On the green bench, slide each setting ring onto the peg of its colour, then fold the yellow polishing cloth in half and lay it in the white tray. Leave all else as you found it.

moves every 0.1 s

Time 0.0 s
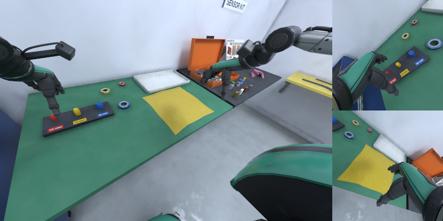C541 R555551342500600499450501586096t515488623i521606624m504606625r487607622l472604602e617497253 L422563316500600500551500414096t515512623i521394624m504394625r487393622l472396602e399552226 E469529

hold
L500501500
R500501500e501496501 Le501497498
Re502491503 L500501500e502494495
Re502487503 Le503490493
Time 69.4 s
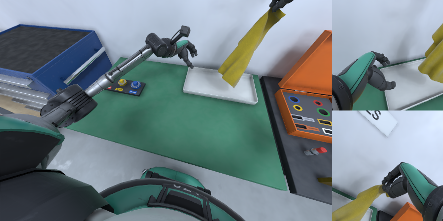C557 R582524357512584552519446582000t515532623i524544623m506541622r490543556l478542551e606552256 L530578369565576500477519404060t515491624i524416626m506416626r490460566l479461560e427565298 E516549

R483477482 L502513482492504490500
R486482485501500500500 L502510485493504490500
R489486489502499500500 L502508489493503491500
R492489492502499499500 L501506493494503492500
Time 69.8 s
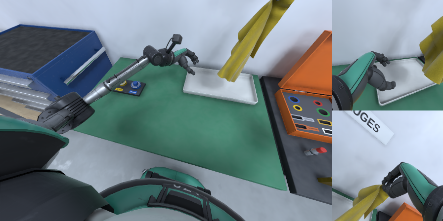C557 R577517352512583555518444581000t515532623i524544623m506541622r490543556l478542551e606549258 L532582363574566489475512404060t515491624i524416626m506416626r490460566l479461560e424569294 E516549

R495493495 L500504495495502493500e495501498
R497497498 L500502497497501496500
hold
hold
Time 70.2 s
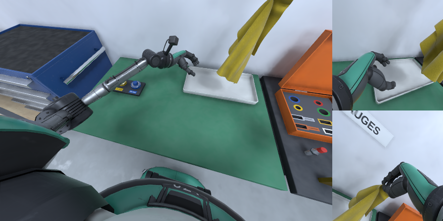C557 R576515351513583555518444581000t515532623i524544623m506541622r490543556l478542551e606548258 L532583362577562485474510404060t515491624i524416626m506416626r490460566l479461560e423569293 E516549

hold
R500500499
hold
hold
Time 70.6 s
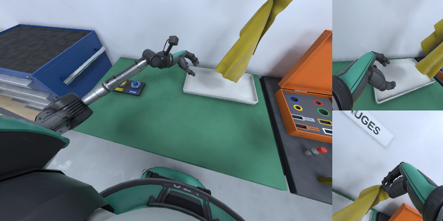C557 R576516351512583555518444581000t515532623i524544623m506541622r490543556l478542551e606548258 L532583362577562485474510404060t515491624i524416626m506416626r490460566l479461560e423569293 E516549

hold
hold
hold
hold
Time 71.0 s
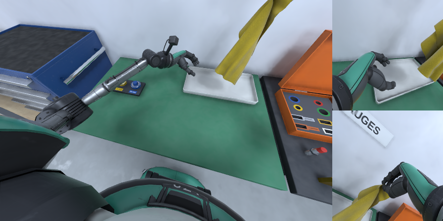C557 R576516351513583555518444581000t515532623i524544623m506541622r490543556l478542551e606548258 L532583362577562485474510404060t515491624i524416626m506416626r490460566l479461560e423569293 E516549

hold
hold
hold
hold
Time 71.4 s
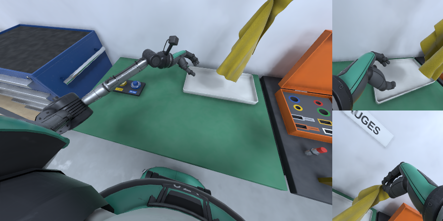C557 R576516351513583555518444581000t515532623i524544623m506541622r490543556l478542551e606548258 L532583362577562485474510404060t515491624i524416626m506416626r490460566l479461560e423569293 E516549

hold
hold
hold
hold
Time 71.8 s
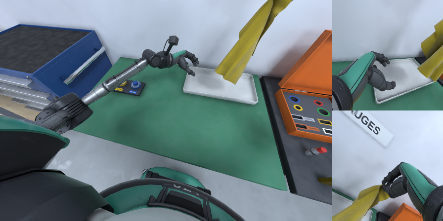C557 R576516351513583555518444581000t515532623i524544623m506541622r490543556l478542551e606548258 L532583362577562485474510404060t515491624i524416626m506416626r490460566l479461560e423569293 E516549

hold
hold
hold
hold
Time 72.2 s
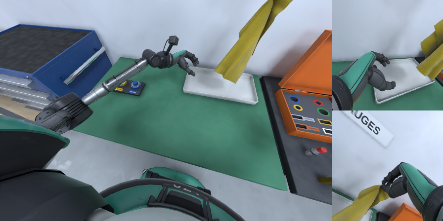C557 R576516351513583555518444581000t515532623i524544623m506541622r490543556l478542551e606548258 L532583362577562485474510404060t515491624i524416626m506416626r490460566l479461560e423569293 E516549

hold
hold
hold
hold
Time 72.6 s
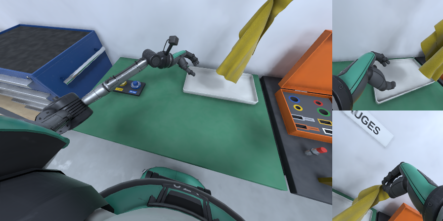C557 R576516351513583555518444581000t515532623i524544623m506541622r490543556l478542551e606548258 L532583362577562485474510404060t515491624i524416626m506416626r490460566l479461560e423569293 E516549

hold
hold
hold
hold
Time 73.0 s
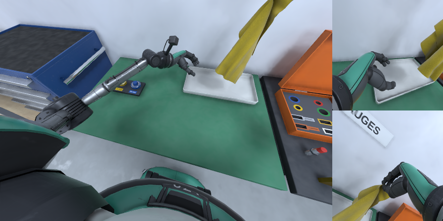C557 R576516351513583555518444581000t515532623i524544623m506541622r490543556l478542551e606548258 L532583362577562485474510404060t515491624i524416626m506416626r490460566l479461560e423569293 E516549

hold
hold
hold
hold
L501495495500496498500t500501500i500499500m500499500
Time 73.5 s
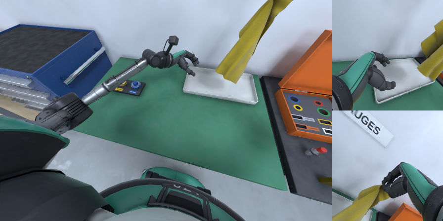C557 R576516351513583555518444581000t515532623i524544623m506541622r490543556l478542551e606548258 L532582362578562486475510404060t515491624i524416626m506416626r490460566l479461560e423569293 E516549

L501490490500492496500
L502485485499489495500
L503481481499487494500
L504477477500486493500
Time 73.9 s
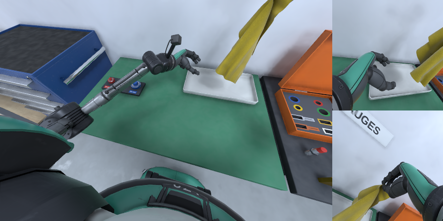C557 R576516351512583555518444581000t515532623i524544623m506541622r490543556l478542551e606548258 L533575356583555500493511401061t515492624i524415626m506415626r490460566l479461560e422575288 E516549

L505474474500486493500
L506471472499485493500
L508471472499485492500
L514478477500486493500
